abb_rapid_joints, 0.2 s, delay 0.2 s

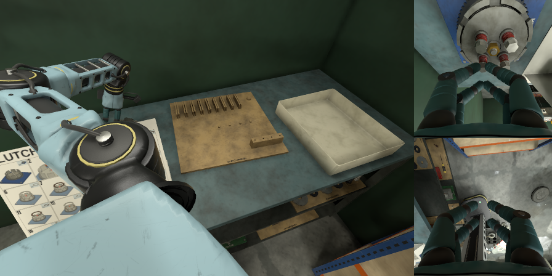R joints 94 64 -83 113 -84 99 -23, 434 -259 273, 0 0 -100, -30 -95 0, 15, tips 19 -16 131, 19 15 131, -19 16 131, -19 -16 131. L joints 90 121 -109 78 -106 84 -147, 68 730 124, -37 11 -92, -30 -95 0, 5, tips 19 10 130, 19 -11 130, -19 -4 129, -19 7 129. Torso joints 743. Base. Head 58 49. Camera 95 67 640, 34 56 -75, 85 -52 0
T_ROB_R: MoveAbsJ [94.0,64.0,-83.1,113.1,-84.5,98.9,-23.1], vmax, fine, tool0;
T_ROB_R: g_MoveTo 14.7;
T_ROB_R: Set_thumb [18.6,-15.6,130.6];
T_ROB_R: Set_index [18.6,15.4,131.0];
T_ROB_R: Set_middle [-18.6,15.8,130.7];
T_ROB_R: Set_ring [-18.6,-15.6,130.7];
T_ROB_L: MoveAbsJ [90.1,120.5,-108.8,78.0,-105.6,83.6,-146.5], vmax, fine, tool0;
T_ROB_L: g_MoveTo 5.4;
T_ROB_L: Set_thumb [19.4,10.2,129.9];
T_ROB_L: Set_index [18.6,-11.4,130.4];
T_ROB_L: Set_middle [-18.6,-4.5,129.1];
T_ROB_L: Set_ring [-18.6,7.3,129.3];
Set_torso [743.0];
Set_base [0.0,0.0,0.0];
Set_head [58.5,48.7];

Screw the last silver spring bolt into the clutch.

T_ROB_R: MoveAbsJ [94.0,63.8,-83.1,112.8,-84.5,98.9,-23.2], vmax, fine, tool0;
T_ROB_R: Set_thumb [18.6,-15.6,130.4];
T_ROB_R: Set_index [18.6,15.2,130.9];
T_ROB_R: Set_ring [-18.6,-15.3,130.3];
T_ROB_L: MoveAbsJ [89.0,122.4,-108.1,81.1,-107.8,81.4,-152.0], vmax, fine, tool0;
T_ROB_L: g_MoveTo 20.5;
T_ROB_L: Set_thumb [18.6,19.0,130.2];
T_ROB_L: Set_index [18.6,-19.9,130.3];
T_ROB_L: Set_middle [-18.6,-15.7,129.8];
T_ROB_L: Set_ring [-18.6,16.4,130.0];
Set_base [-0.3,0.2,0.1];
Set_head [58.4,48.7];
